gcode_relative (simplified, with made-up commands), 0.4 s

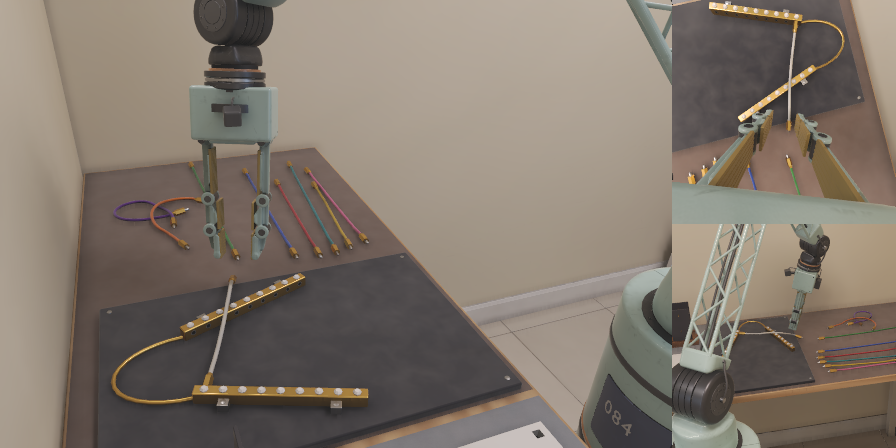R 634 -374 96, 9 23 -97, 93 -37 0, 45. Base. Camera 751 384 547, -31 -82 -48, -94 34 2

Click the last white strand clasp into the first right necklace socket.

G91 G1 X-6.0 Y-17.4 Z0.1 A1.6 B-0.5 C0.1 S45.5
